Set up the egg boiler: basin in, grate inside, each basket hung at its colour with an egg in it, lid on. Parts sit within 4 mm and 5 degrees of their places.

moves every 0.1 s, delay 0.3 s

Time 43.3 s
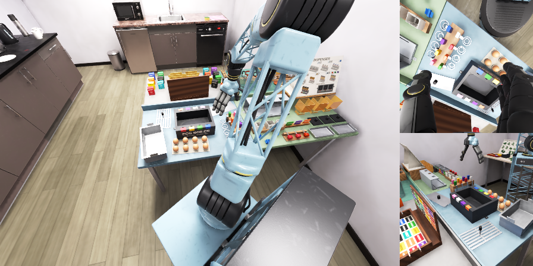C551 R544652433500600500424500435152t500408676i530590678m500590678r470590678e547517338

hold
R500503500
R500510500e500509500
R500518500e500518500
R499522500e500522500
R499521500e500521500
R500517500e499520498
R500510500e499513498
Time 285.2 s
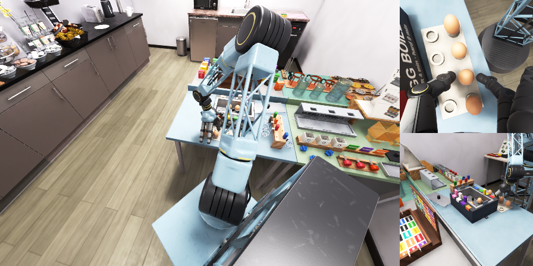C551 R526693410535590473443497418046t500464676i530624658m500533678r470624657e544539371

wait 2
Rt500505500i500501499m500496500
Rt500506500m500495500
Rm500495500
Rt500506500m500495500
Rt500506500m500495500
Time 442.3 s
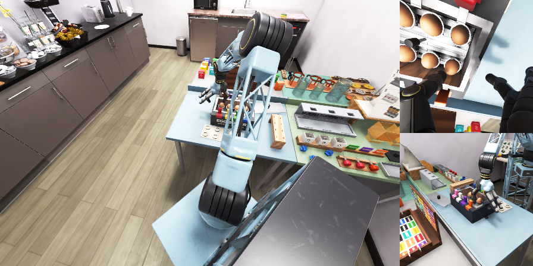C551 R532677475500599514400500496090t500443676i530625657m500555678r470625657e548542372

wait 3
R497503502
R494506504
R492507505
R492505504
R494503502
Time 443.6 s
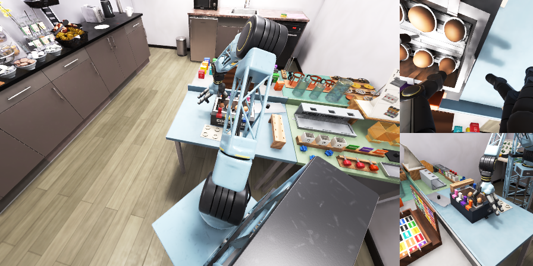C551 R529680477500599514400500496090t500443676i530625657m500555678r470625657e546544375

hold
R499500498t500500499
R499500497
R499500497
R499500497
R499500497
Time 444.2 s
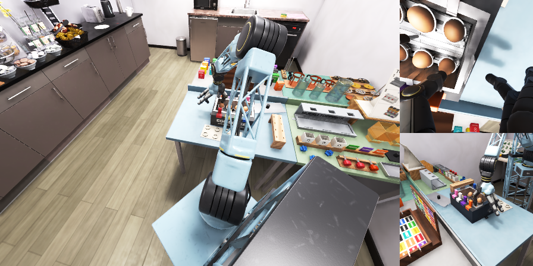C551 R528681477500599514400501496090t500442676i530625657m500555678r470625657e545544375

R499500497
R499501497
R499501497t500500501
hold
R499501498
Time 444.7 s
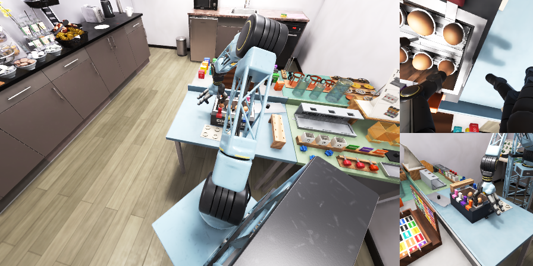C551 R528681475500599514400501496090t500442675i530625657m500555678r470625657e545543374

hold
R500501498
hold
hold
Rt500502500
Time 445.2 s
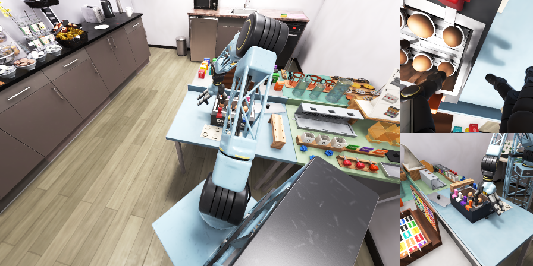C551 R528680474500599514400501496091t500441676i530625657m500555678r470625657e545542374

hold
hold
R499501501t500502500
R499501502
R500501502
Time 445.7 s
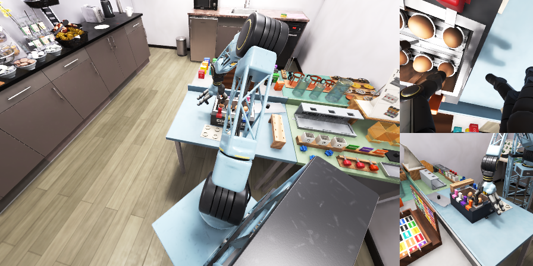C551 R528681474500599514400501496090t500442676i530625657m500555678r470625657e545542374

R500501502
R500501502
R499501502
R500500502
R500500501
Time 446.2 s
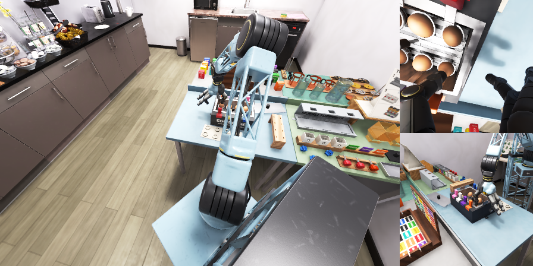C551 R528681475500599514400501496089t500443676i530625657m500555678r470625657e545543374

hold
hold
hold
hold
hold
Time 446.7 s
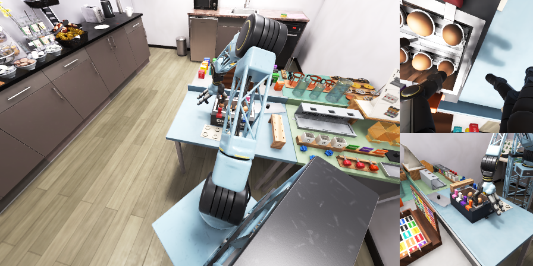C551 R528680475500599514400501496089t500443676i530625657m500555678r470625657e545543374

hold
R500500500
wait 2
R500500500
R500499500
Rt500500501
R500499500
hold
R500499500
R501498500
R502497500t500500499
R504495500
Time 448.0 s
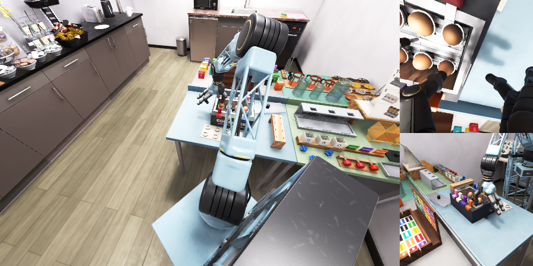C551 R528680475500599514400500496089t500443677i530625657m500555678r470625657e545543374

R507495499
R509494499
R509494499
R506496500
hold
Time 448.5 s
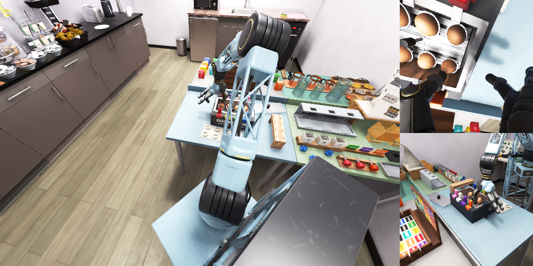C551 R531677475500599514400500496089t500443676i530625657m500555678r470625657e546542373

hold
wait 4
R496502498
R493505496
R492507495
R493507496
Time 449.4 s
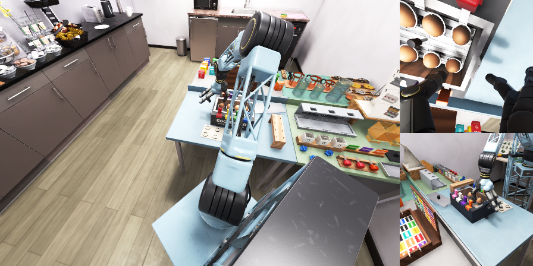C551 R531677475500599514400500496089t500443676i530625657m500555678r470625657e547541372

R495505497
R497504499
R499503500
hold
R500501501
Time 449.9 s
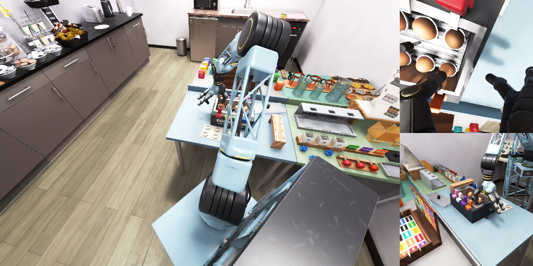C551 R528680473500599514400500496089t500443676i530625657m500555678r470625657e545542373

hold
R500500502
R499500503
R499500503
R499500502
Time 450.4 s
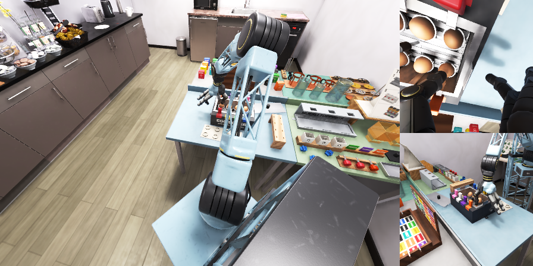C551 R528681474500599514400500496089t500443676i530625657m500555678r470625657e545542373

R499499502
R499500502
R499500502
R499500502
hold
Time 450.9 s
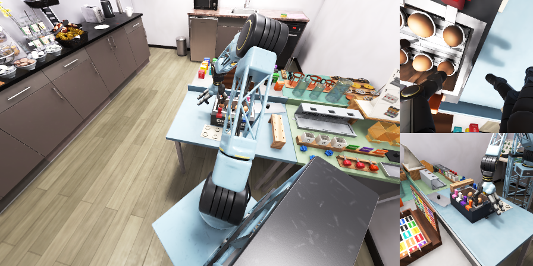C551 R528680475500599514400500496089t500443676i530625657m500555678r470625657e545543374

hold
hold
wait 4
R500498500
R500496499t500500501
R501497496
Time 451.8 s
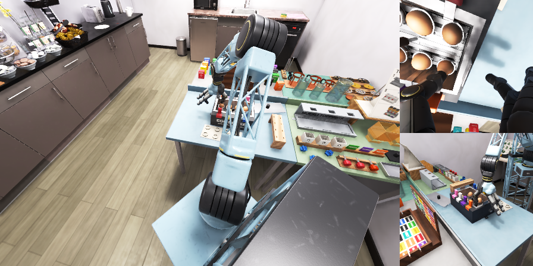C551 R527681476500599514400500496090t500442676i530625657m500555678r470625657e545543375

R502499493
R502500493
R502501494t500500499
R501502497
R501503499
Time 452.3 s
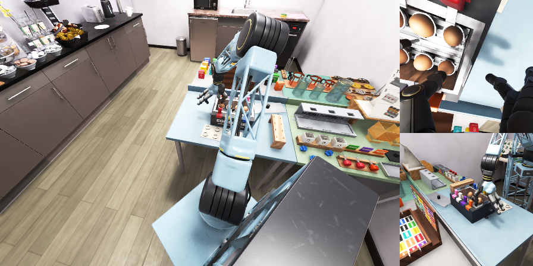C551 R528680473500599514400500496090t500442676i530625657m500555678r470625657e545541373

R500503500
R500502500
hold
R500501501
R500500502t500500501
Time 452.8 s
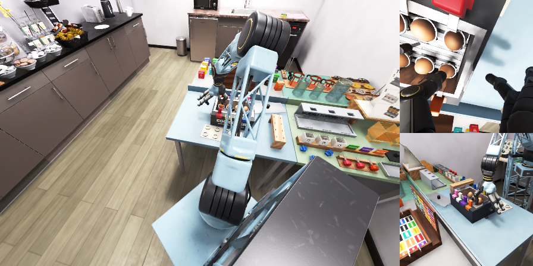C551 R528681473500599514400500496090t500442675i530625657m500555678r470625657e545542373

R499500503
R499500503
R499500502
R499500502t500501500
R499501503
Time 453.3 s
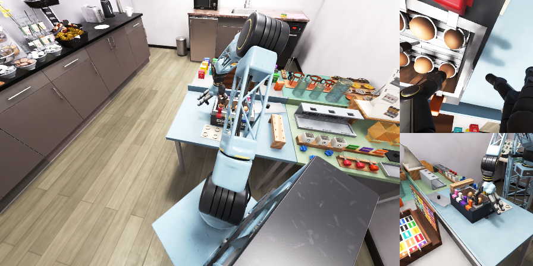C551 R528681474500599514400501497091t500442676i530625657m500555678r470625657e545542374

R499501503
R499501502
R499501502
Rt500502500
hold
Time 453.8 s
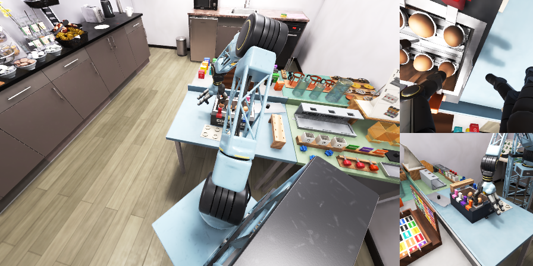C551 R528680475500599514400501497090t500442676i530625657m500555678r470625657e545543374

hold
hold
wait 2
R500500499
R500500498
R500500498
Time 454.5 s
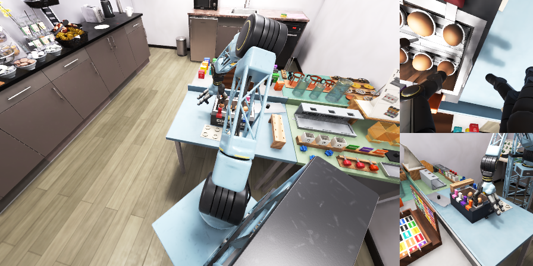C551 R528681475500599514400501496090t500442676i530625657m500555678r470625657e545543374

R501500498
R501499498
R501498498
R502498497t500499500
R504499495
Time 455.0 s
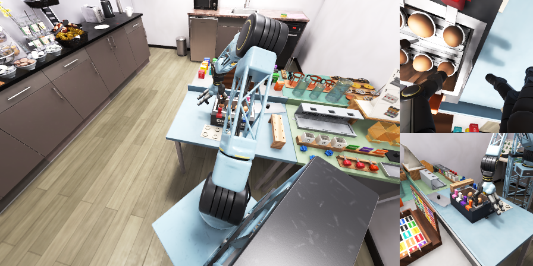C551 R528681474500599514400500496089t500443676i530625657m500555678r470625657e545542374

R507500494
R508502494
R507504495
R504505496
R502503498
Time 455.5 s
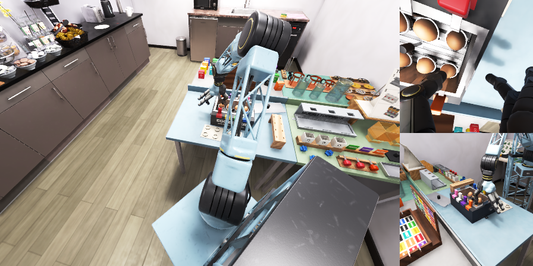C551 R530680472500599514400500496089t500443676i530625657m500555678r470625657e547541372

hold
hold
hold
hold
hold
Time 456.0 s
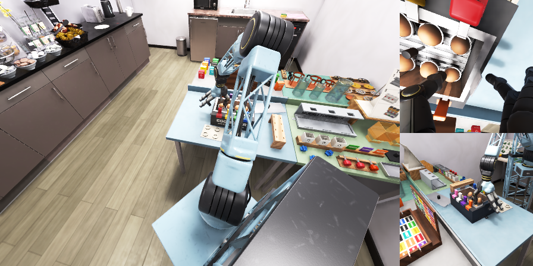C551 R532682471500599514400500496090t500443676i530625657m500555678r470625657e547541372

hold
R499501499
R498502498
R498502499
R498500501
R498499502
R498499502
R498499502
R499499502
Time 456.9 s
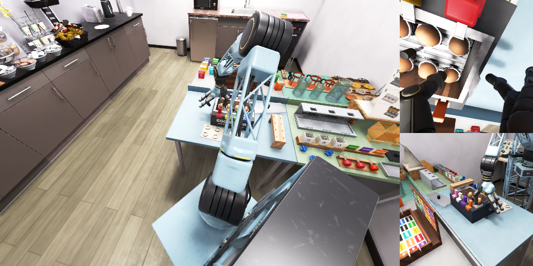C551 R531682471500599514400500496090t500443676i530625657m500555678r470625657e547541372

R499498502
hold
R498499501
R498499501
R498499502
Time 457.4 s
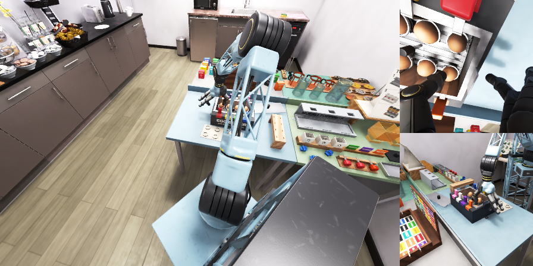C551 R530682472500599514400500496090t500442676i530625657m500555678r470625657e546542373

hold
hold
hold
hold
hold
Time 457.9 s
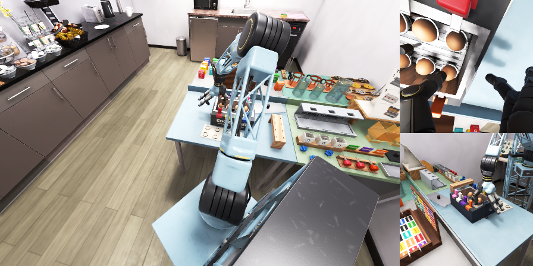C551 R530681472500599514400500496090t500442676i530625657m500555678r470625657e546542373

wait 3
R499500501
hold
R499501501
R499500501
R499500502
R499499502
R498500502
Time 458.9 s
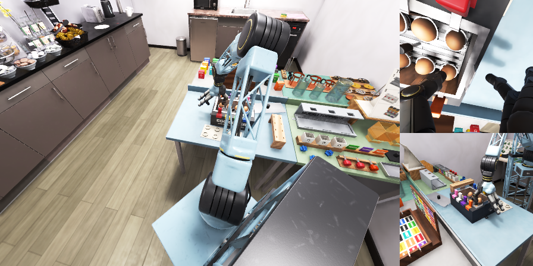C551 R529681473500599514400501497090t500442676i530625657m500555678r470625657e545542373

R498500502
R499500501
hold
Rt500501499
hold
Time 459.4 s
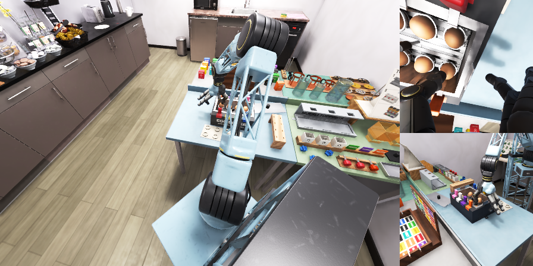C551 R529681474500599514400501497090t500442676i530625657m500555678r470625657e545542374

hold
Rt500501500
hold
hold
Rt500501501
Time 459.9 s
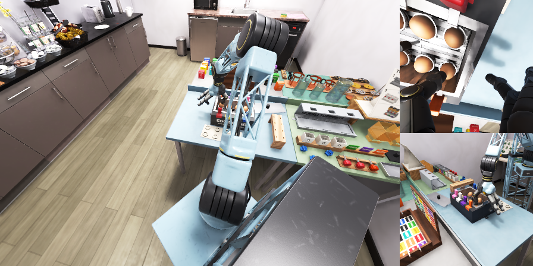C551 R529681474500599514400500496090t500442675i530625657m500555678r470625657e545542374

R500500499
hold
R501500499
R501500499
R501500499
R501500499
R501500499
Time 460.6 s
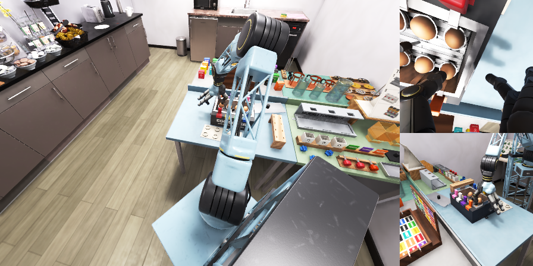C551 R529681473500599514400501496089t500443676i530625657m500555678r470625657e545542373

R501500498
R501500498
R501499498
R502499498t500499500
R503498499
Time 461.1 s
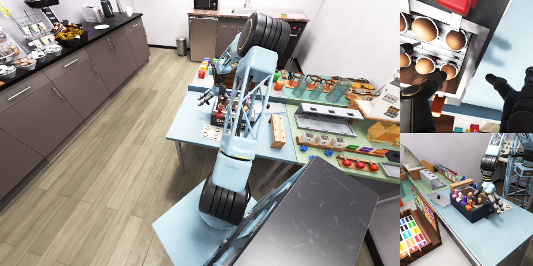C551 R530681473500599514400500496089t500443676i530625657m500555678r470625657e546542373

R505497500
R506495501
R507495502
R504497502
R501499501
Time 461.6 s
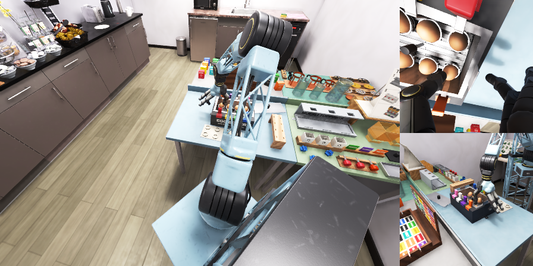C551 R532680472500599514400500496090t500442676i530625657m500555678r470625657e547541372

hold
hold
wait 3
R500492500t500503500m500497500
R500484500t500506500m500493500
R500479500t500510500m500490500
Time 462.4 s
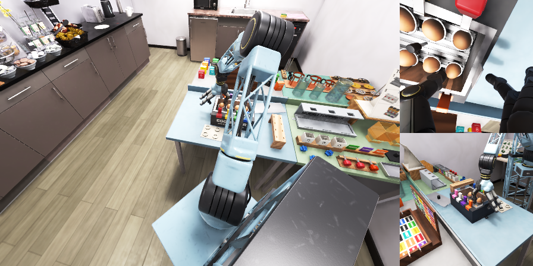C551 R533679473500599514400500496090t500442676i530625657m500555678r470625657e547541372

R500479500t500511500m500488500
R501477501499498501500t500511500m500488500
R503475503499495501500t500511500m500488500
R507475507498490501500t500512500m500488500
R509477511496484500500t500512500m500488500
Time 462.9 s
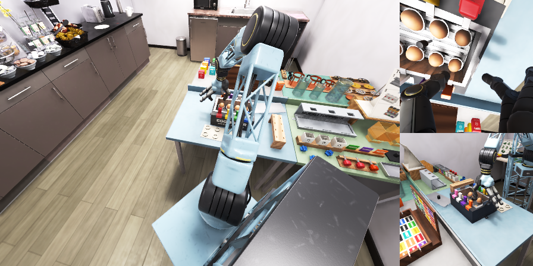C551 R533667473499599513400500494063t500455676i530625657m500541678r470625657e547537368

R510484512495480500500t500512500m500488500e520515509
R509492511494477501500t500512500m500489500e520520513
R508497509494475500500t500508500m500495500e516521515
R507499509494474499500t500506500m500495500e511522516
R506499509494474499500t500502499m500497499
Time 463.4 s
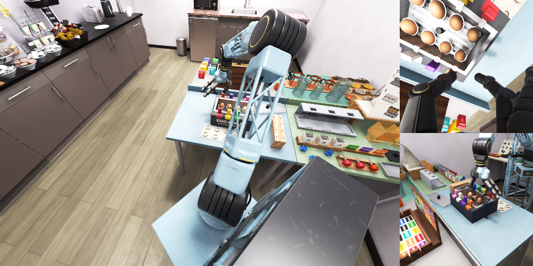C551 R537658478495600504408497460030t500471676i530625657m500524678r470625657e555542370

R505500509494475498500t500506498i500497503m500490497r500497503
R505501508495475497500t500501500i500501500m500499500r500499500
R505501507495475497500t500505499i500498502m500494499r500498502
R506501508496476497500t500499501i500501499m500504502r500501499
R505503508496478496500t500500501m500503501r500504496
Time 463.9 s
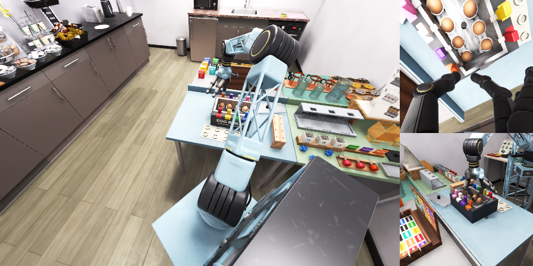C551 R541658483499600492438493422018t500476675i530625657m500518677r470623659e559553379

R504503507497481496500i500503497r500503497
R504504507497483497500r500503497
R505505506498487497500r500504496
R503506505499491498500i500504496
R502504502500495499500r500504496
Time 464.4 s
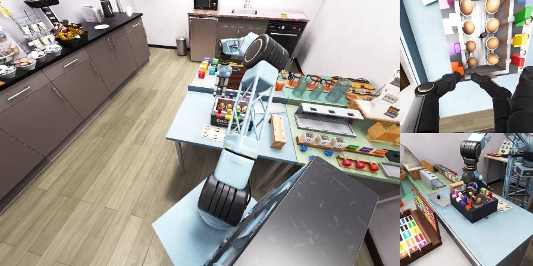C551 R544659486508599487468490406021t500476676i530622660m500521678r470622660e557561385

hold
R500500500
Rr500503497
hold
hold
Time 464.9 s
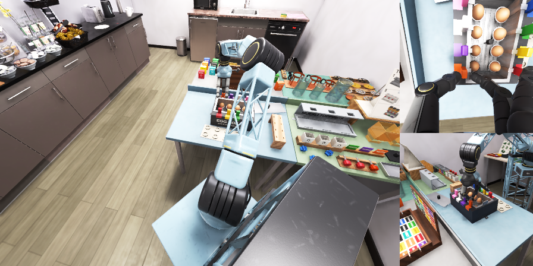C551 R545661488511599487476490403021t500476676i530622659m500521678r470622660e556563387

hold
R500505501
R499511503r500503497
R499514503
R499513501
R500511500r500503497
R500510500
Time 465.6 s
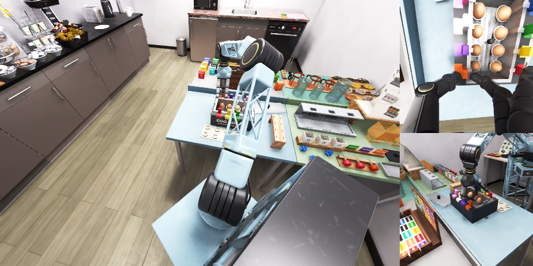C551 R544665489511599487476489404021t500476676i530622659m500521678r470620661e556565388

R500507500
Rr500503497
hold
Rr500503497
Rr500507494
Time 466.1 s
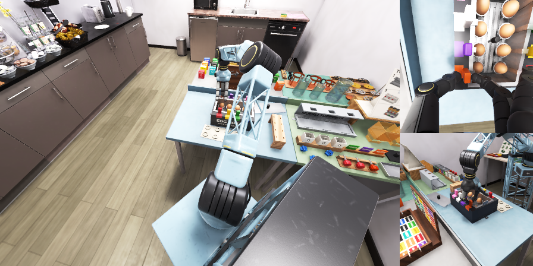C551 R544669489511599487476490404021t500476676i530622659m500521678r470619662e556567389

hold
hold
Rt500505500i500503497m500496500r500503497
R500500499t500506500m500495500
Rt500506500m500495500
Rt500506500m500495500
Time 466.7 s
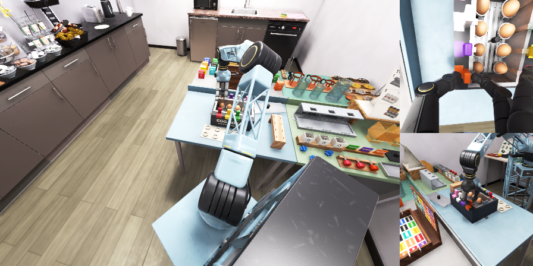C551 R544669489511599487476490404021t500476676i530622659m500521678r470624657e556567389

Rt500502499i500503497m500497499
Rt500503498i500501499m500494497r500496504
Ri500499501r500493506
Ri500498501m500495498r500493506
Ri500498501
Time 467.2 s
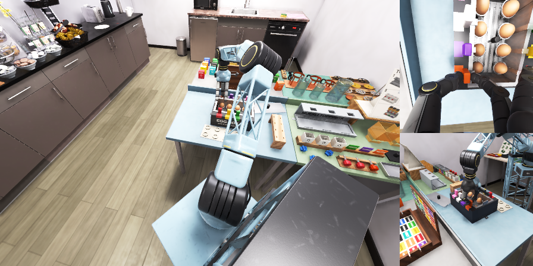C551 R544669489511599487476490404012t500482677i530621661m500517679r470624657e556567389

Ri500498501r500495503
Ri500494504r500496503
R500499500t500506498m500490497r500496503
R500498500t500511496i500492505m500483493r500493504
Rt500515494i500492505m500478490r500492505
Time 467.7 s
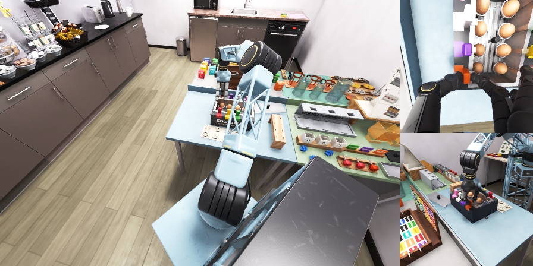C551 R544669488511599487476490404012t500481676i530616664m500517678r470615665e556567389

R500498500i500492505r500492505
R500497500i500492505r500492505
R499495499i500492504r500492505
R499493499i500492504r500492504
R500491500i500493504r500494503
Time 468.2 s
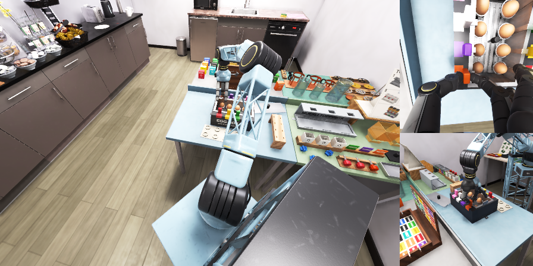C551 R544669489511599487476490404010t500482676i530605671m500516678r470605671e556566389

R500491500
R500490500i500497502r500497501
R500489499
R500487498
R499487497
